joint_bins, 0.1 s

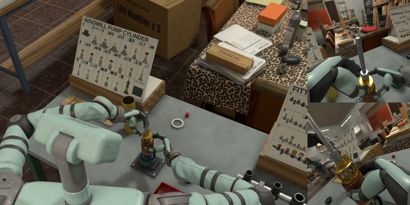R joints 34 69 -57 124 137 26 -5, 465 -123 147, 24 95 -22, 97 -24 0, 39, tips 13 15 104, 20 66 105, 6 67 105. L joints 79 34 -58 105 81 -70 92, 458 -103 228, -22 -48 -85, -90 43 0, 32, tips 12 -18 104, 19 -63 105, 6 -62 105. Torso joints 259. Base. Camera -414 -245 1214, 72 8 -69, 10 -100 -1

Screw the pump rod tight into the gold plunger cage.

128 128 128 128 128 128 128 77 128 128 128 128 128 128 128 128 128 130 124 127 126 126 127 131 99 128 128 128 128 128 128 128 128 128 128 128 128 128
